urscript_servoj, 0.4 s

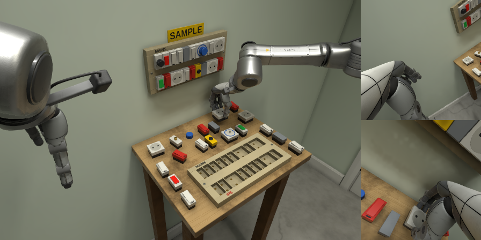R joints 72 56 -68 89 -124 66 -121, 714 -200 58, 0 0 -100, 100 -7 0, 40, tips 13 19 134, 25 76 135, 7 76 135, -11 76 131. L joints 46 90 -9 114 -94 90 -143, 502 364 315, 0 0 -100, -100 0 0, 104, tips 9 10 133, 25 -112 135, 6 -113 135, -11 -113 131. Torso joints 631. Base. Camera 140 355 605, 67 -43 -60, -56 -83 -2
servoj([1.2559, 0.9743, -1.1861, 1.5583, -2.1626, 1.1457, -2.1093]) # right
rq_move(156) # right
set_thumb([0.013, 0.019, 0.134]) # right
set_index([0.025, 0.076, 0.135]) # right
set_middle([0.007, 0.076, 0.135]) # right
set_ring([-0.011, 0.076, 0.131]) # right
servoj([0.7966, 1.5714, -0.1545, 1.9856, -1.6368, 1.5661, -2.5027]) # left
rq_move(0) # left
set_thumb([0.009, 0.010, 0.133]) # left
set_index([0.025, -0.112, 0.135]) # left
set_middle([0.006, -0.113, 0.135]) # left
set_ring([-0.011, -0.113, 0.131]) # left
set_torso([0.631])
set_base([0.000, 0.000, 0.0000])

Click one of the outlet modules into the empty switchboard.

servoj([1.2730, 1.1227, -1.1590, 1.8602, -2.1307, 1.2424, -2.0010]) # right
rq_move(193) # right
set_thumb([0.016, 0.053, 0.125]) # right
set_index([0.023, 0.057, 0.130]) # right
set_middle([0.007, 0.066, 0.133]) # right
set_ring([-0.011, 0.070, 0.130]) # right
servoj([0.7972, 1.5705, -0.1555, 1.9849, -1.6377, 1.5663, -2.5032]) # left
